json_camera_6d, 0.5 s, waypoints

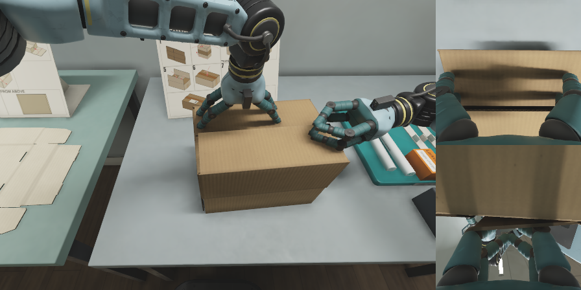R 204 -30 414, -97 23 4, 17 82 -55, 0, tips 18 -7 129, 19 2 129, -19 5 129, -19 -5 130. L 47 -62 478, -1 51 86, 100 -8 6, 112, tips 19 87 118, 19 -87 118, -19 -88 118, -19 87 118. Base. Head 0 52. Camera 547, 0 -62 -79
{"right": {"position": [0.204, -0.030, 0.414], "rotation": [0.158, 0.526, 0.836, 0.169, 0.819, -0.548], "gripper": 0.000, "thumb": [0.018, -0.007, 0.129], "index": [0.019, 0.002, 0.129], "middle": [-0.019, 0.005, 0.129], "ring": [-0.019, -0.005, 0.130]}, "left": {"position": [0.047, -0.062, 0.478], "rotation": [-0.097, -0.859, 0.502, 0.995, -0.078, 0.058], "gripper": 0.112, "thumb": [0.019, 0.087, 0.118], "index": [0.019, -0.087, 0.118], "middle": [-0.019, -0.088, 0.118], "ring": [-0.019, 0.087, 0.118]}, "base": [0.000, 0.000, 0.000], "head": [-0.002, 0.902]}

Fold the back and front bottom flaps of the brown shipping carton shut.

{"right": {"position": [0.222, -0.063, 0.375], "rotation": [0.178, 0.579, 0.795, 0.158, 0.781, -0.604], "gripper": 0.000, "thumb": [0.019, 0.020, 0.110], "index": [0.019, -0.033, 0.096], "middle": [-0.019, -0.034, 0.095], "ring": [-0.019, 0.034, 0.095]}, "left": {"position": [0.024, -0.104, 0.423], "rotation": [-0.097, -0.860, 0.501, 0.995, -0.078, 0.058], "gripper": 0.112, "thumb": [0.019, 0.080, 0.122], "index": [0.019, -0.080, 0.122], "middle": [-0.019, -0.079, 0.122], "ring": [-0.019, 0.083, 0.121]}, "base": [0.000, 0.000, 0.000], "head": [-0.002, 0.902]}
